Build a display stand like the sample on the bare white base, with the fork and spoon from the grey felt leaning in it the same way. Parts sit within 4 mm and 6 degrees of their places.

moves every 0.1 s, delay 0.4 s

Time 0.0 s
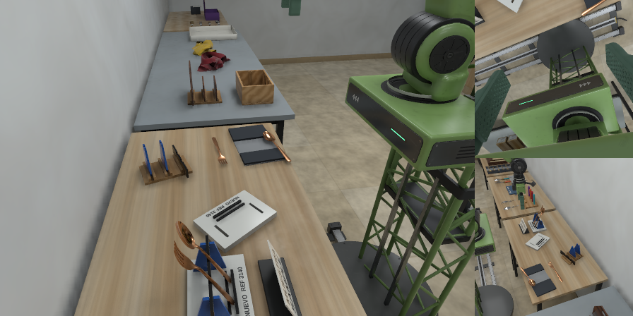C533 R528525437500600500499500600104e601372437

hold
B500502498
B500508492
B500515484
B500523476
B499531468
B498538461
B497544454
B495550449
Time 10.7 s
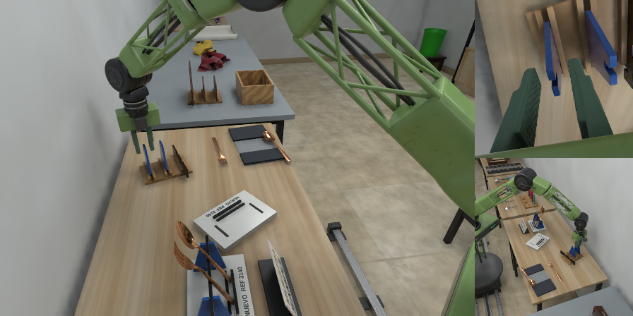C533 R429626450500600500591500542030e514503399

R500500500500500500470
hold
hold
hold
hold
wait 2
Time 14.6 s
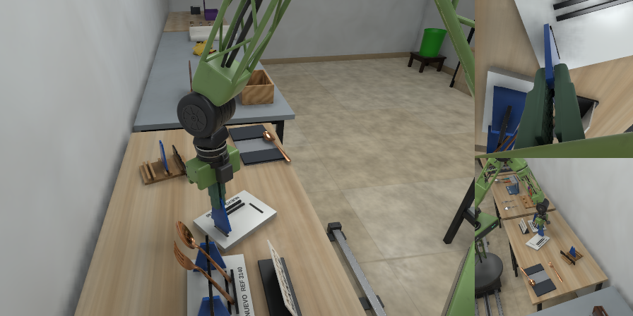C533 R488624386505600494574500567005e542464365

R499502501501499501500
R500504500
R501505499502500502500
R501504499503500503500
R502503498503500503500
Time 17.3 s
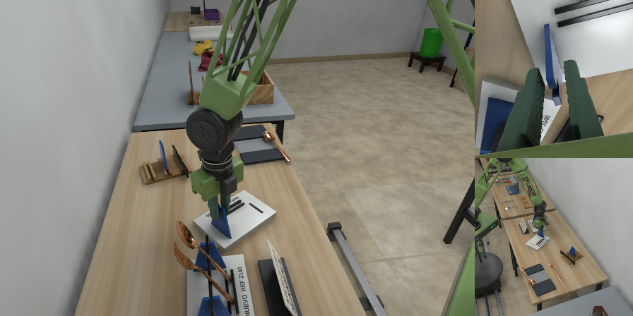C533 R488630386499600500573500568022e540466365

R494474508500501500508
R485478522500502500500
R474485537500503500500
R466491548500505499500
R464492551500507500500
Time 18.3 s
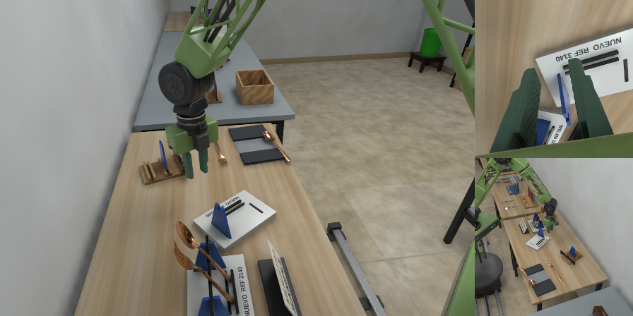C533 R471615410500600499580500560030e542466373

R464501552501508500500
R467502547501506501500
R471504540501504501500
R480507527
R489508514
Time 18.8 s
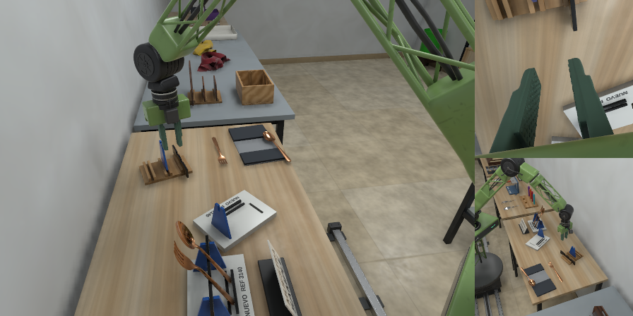C533 R451613440501600499588500547030e532481389

R496504506
hold
hold
hold
R500507499500501500500
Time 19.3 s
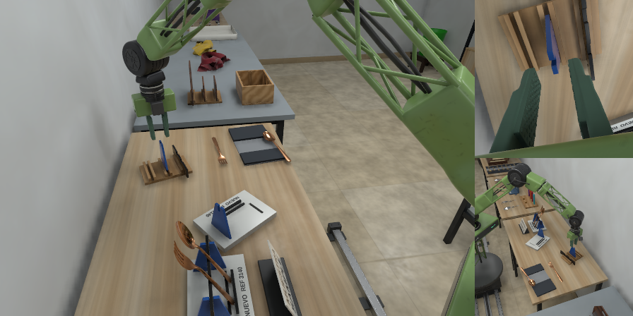C533 R440616455500600500591500542030e523494400

R500514499
R500519500
R500520500
R500517500
R500512500
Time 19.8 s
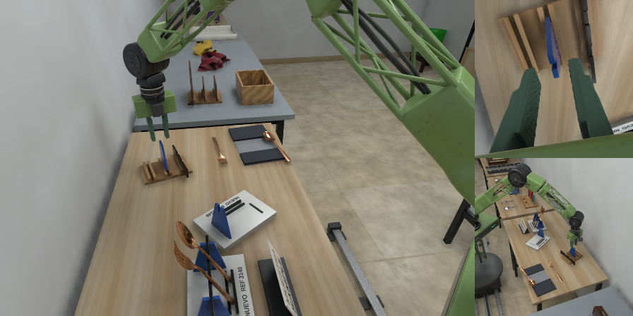C533 R440618455500600500591500542030e523495400

R500507500
R500504500
R500502500
R500500500500500500470
hold
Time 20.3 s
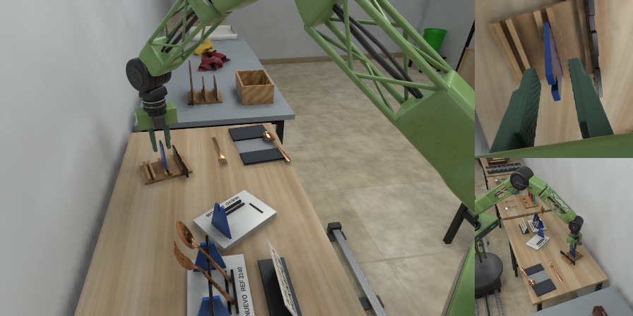C533 R440627455500600500591500542030e520499402

hold
hold
hold
hold
hold
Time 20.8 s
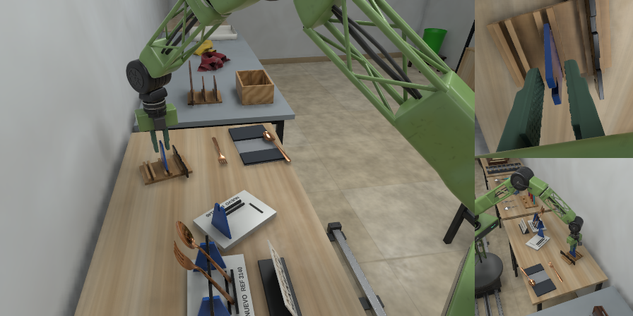C533 R440628455500600500591500542017e520499402

hold
R500493500
R501484499
R506475495
R514470490500499500500
R530474480499497499500
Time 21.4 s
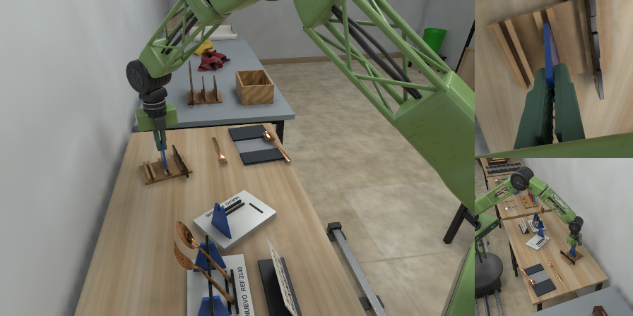C533 R440628455500600500591500542005e520499402

R543482470499495499500
R550489465499494499500
R553494463498493498500
R553499463497492498500
R553501463498492498500
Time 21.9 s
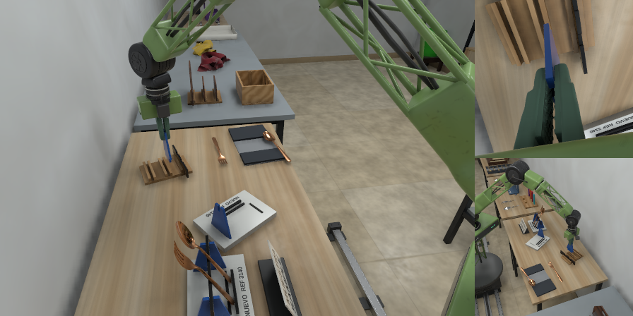C533 R447615450500600500590500544005e527488397

R553502463498492498500
R553504463498492498500
R553508464498492498500
R552511464498493498500
R545515468498495499500
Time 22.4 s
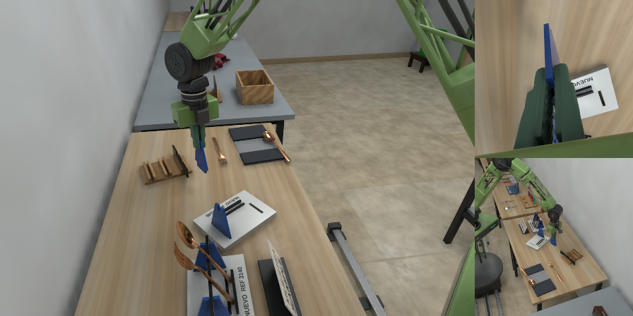C533 R475613430502600498583500555005e544470385

R536518475498496499500
R522519485
R510515493
R504508497
hold
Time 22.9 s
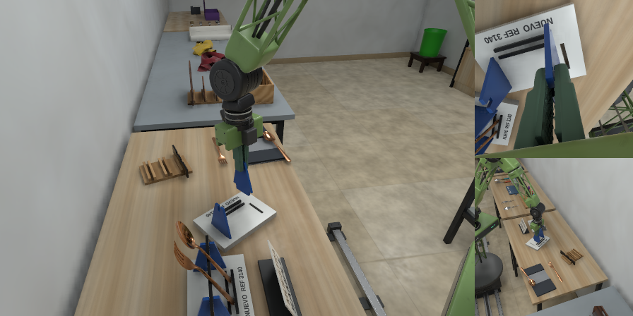C533 R503618411504600495575500566005e556460377

hold
R499500501
hold
hold
R500501500
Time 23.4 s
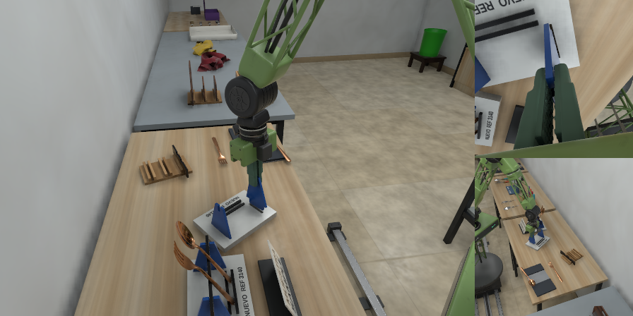C533 R510624406505600494574500567005e555461378

R500504501
R500505501
R500505501
R499504501
R498503501
R499502501
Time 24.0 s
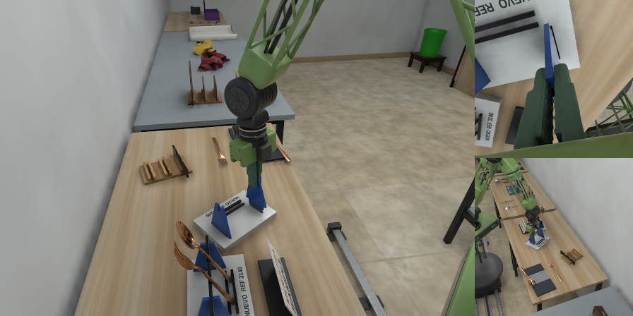C533 R509625406505600494574500567005e554461379

R499503501501500501500
R500504500502500502500
R501504499503500503500
R501504498503500503500
R501504498503500503500
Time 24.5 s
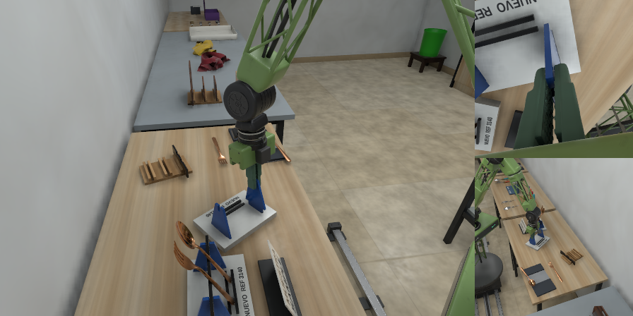C533 R509627407505600494574500567005e553463380

R501504498502500502500
R501504499501501501500
R500504500
R500500500500500500500
hold
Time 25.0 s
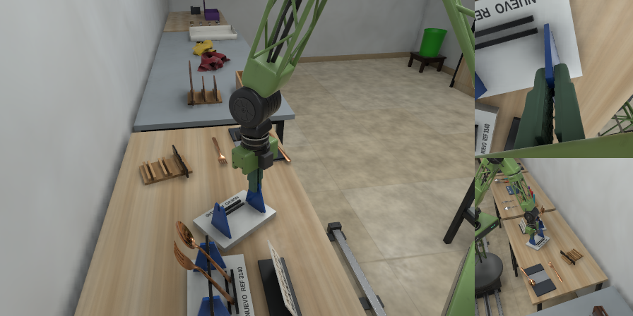C533 R509629406501600499574500567005e553462379

hold
hold
hold
hold
R500500500500500500516
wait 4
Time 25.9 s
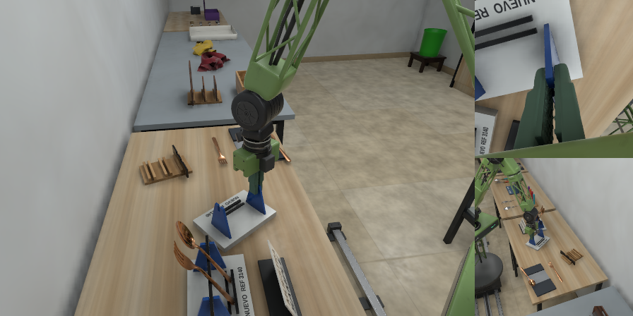C533 R510630406500600500574500567005e552463379

hold
R500493500
R500484500
R498476501
R494475505500500500503
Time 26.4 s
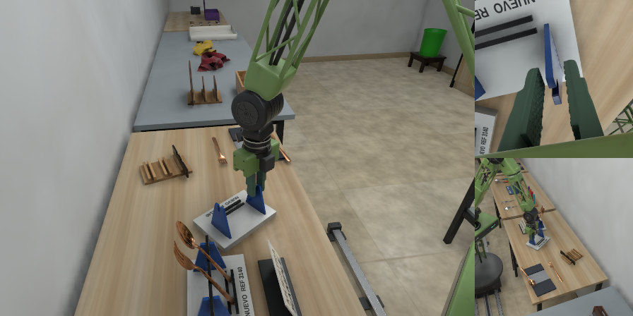C533 R510630406500600500574500567022e552463379

R482483517500501500500
R469494529500503500500
R459503537499506500500
R456505540500507500500
R454507543500508500500
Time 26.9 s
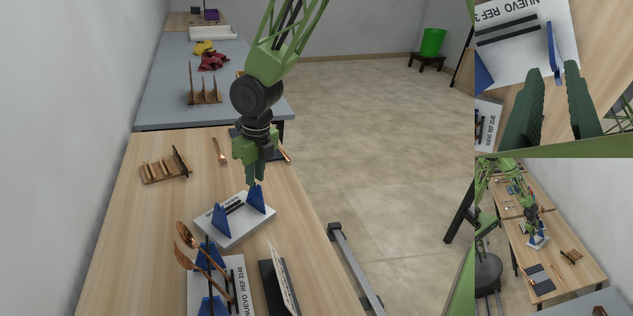C533 R508621407500600500574500567022e558458375

R454508543500508501500
R454509542500508501500
R454510541501508501500
R454512542501509501500
R456512541500508501500
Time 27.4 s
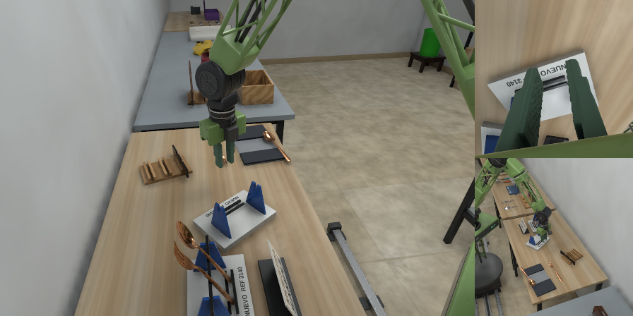C533 R487621427500600500581500559025e547468386

R460514537500506500500
R466514531501504500500
R477513521501502501500
R488511511
R496506505
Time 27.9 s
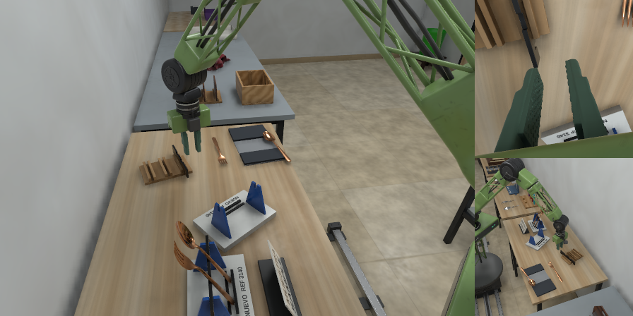C533 R462626450500600499589501545025e532486400

R498502501
hold
hold
R500507500
R500514500500500499500
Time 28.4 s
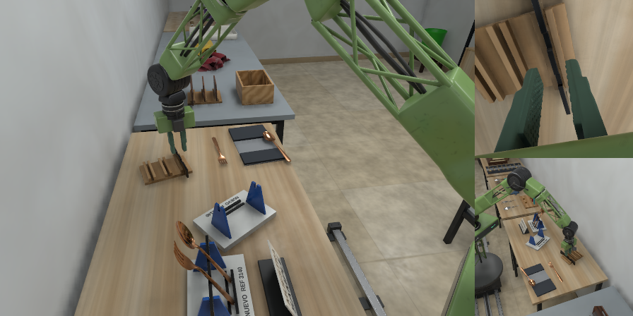C533 R451632461500600499591501542025e525497407

R500518500
R500517500
R500513500501500500500
R500508500
hold
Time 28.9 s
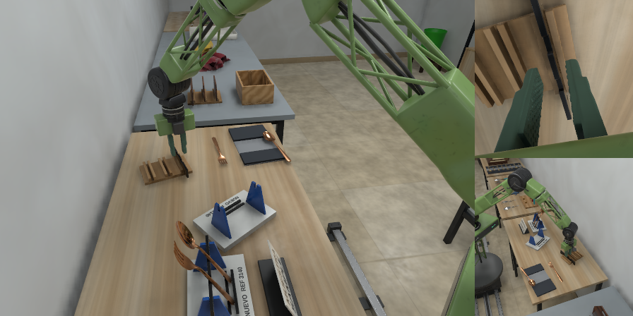C533 R451634461499600500591501542025e523499408

hold
R500500500500500500475
hold
hold
hold
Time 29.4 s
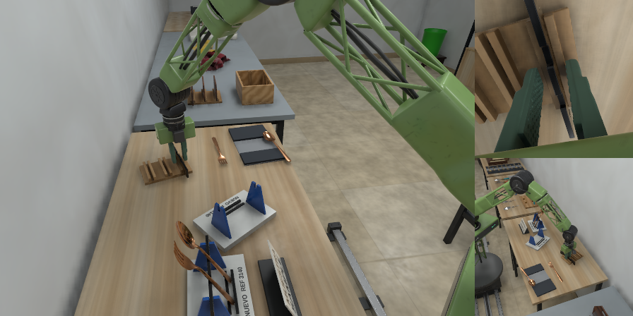C533 R451641461500600501591500542025e521502409

hold
hold
hold
hold
R500493500
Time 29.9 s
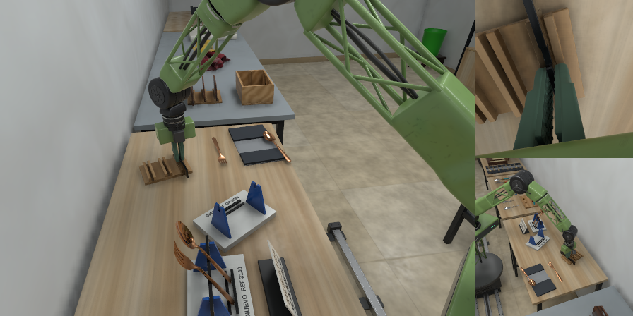C533 R451641461500600501591500542005e521502409

R501485499
R506478493500498500500
R511477485500495500500
R518479475500487500500
R524483468499478500500
R526486466499472500500
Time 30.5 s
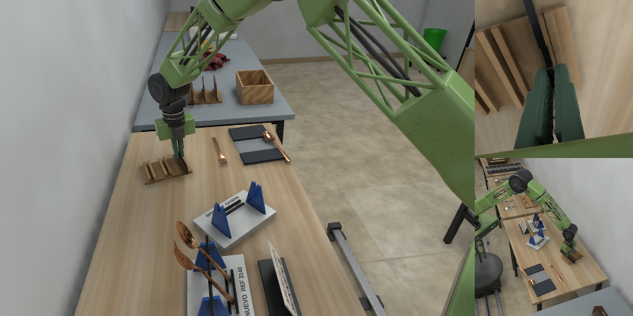C533 R452637460500600501591500542005e523500408

R524488467500469499500
R523490467500468499500
R524491468499467500500
R525491469499467500500
R524491468500467499500
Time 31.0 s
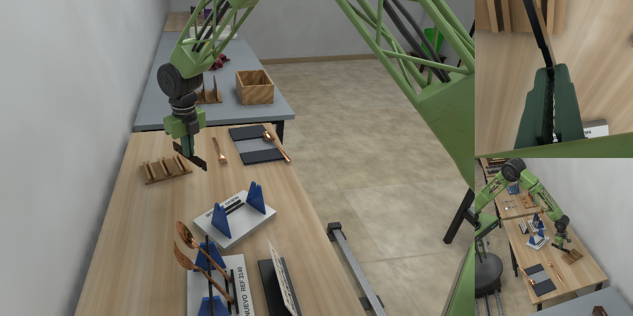C533 R463627445499600500569500572005e531485398

R523492467500467499500
R524492468499468500500
R524492469499468500500
R524492468500467500500
R524493467500467500500
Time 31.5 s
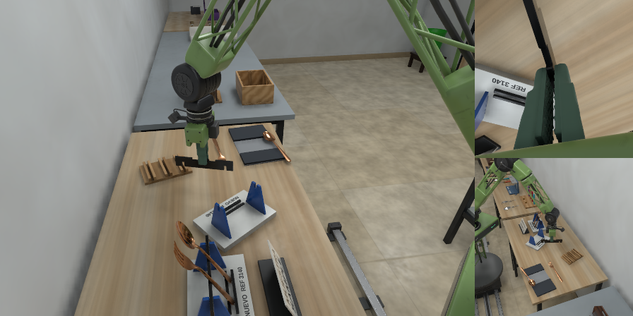C533 R476622427500600500512500599005e540473386

R525494467500469500500
R525496467500476500500
R523498469500483499500
R517502477499490499500
R510504486
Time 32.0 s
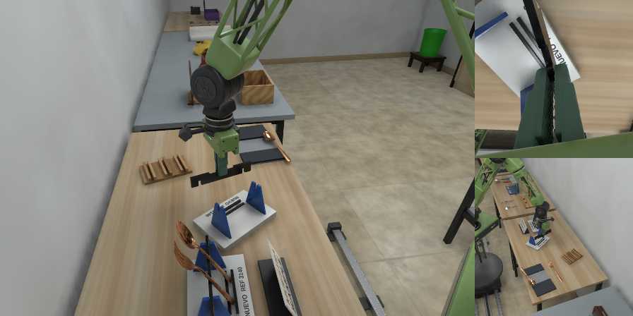C533 R490618408499600500452500587005e549463375

R504504494
R501501498500500500500
R500500500
hold
hold
